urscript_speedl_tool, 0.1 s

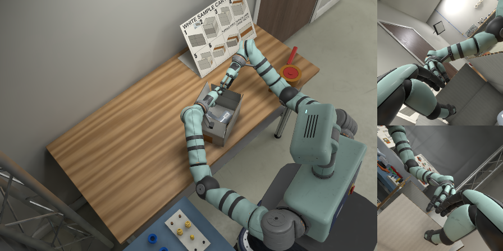R 123 1245 897, -36 80 -48, -48 -60 -64, 38, tips 13 16 105, 17 63 105, 4 68 106. L 84 1245 839, 34 80 49, -46 59 -66, 37, tips 13 -16 105, 18 -63 106, 3 -68 106. Base. Camera 1419, -3 87 49, 100 4 0

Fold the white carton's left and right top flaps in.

speedl(in_tool([0.000, 0.000, 0.000, 0.00, 0.00, 0.00]), a=5) # right
rq_move(142) # right
set_thumb([0.000, 0.000, 0.000]) # right
set_index([0.000, 0.000, 0.000]) # right
set_middle([0.000, -0.015, -0.005]) # right
speedl(in_tool([0.023, -0.023, -0.016, 0.00, 0.00, 0.00]), a=5) # left
rq_move(141) # left
set_thumb([0.000, 0.000, 0.000]) # left
set_index([0.000, 0.000, 0.000]) # left
set_middle([0.000, 0.014, 0.000]) # left
set_base([0.000, 0.000, 0.00])
